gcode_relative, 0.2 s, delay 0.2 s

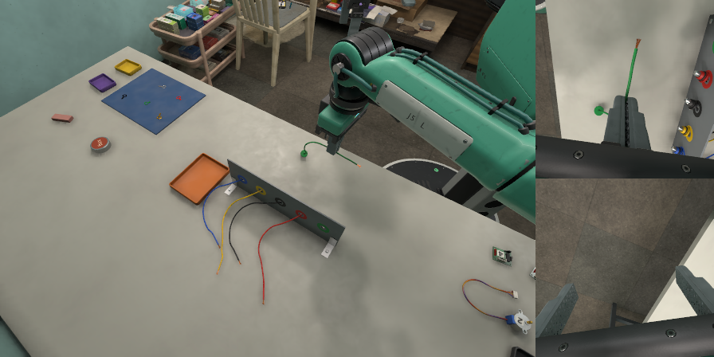R 547 -97 226, 0 0 -100, 0 100 0, 110. L 603 233 143, 1 -1 -100, 63 77 0, 2. Camera 728 624 589, 3 -56 -82, -100 -3 -1

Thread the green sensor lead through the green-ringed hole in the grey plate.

T1 G91 G1 X0.0 Y0.1 Z0.0
T2 G91 G1 X-10.8 Y24.8 Z6.3 A0.3 B0.0 C-18.8 S0.0
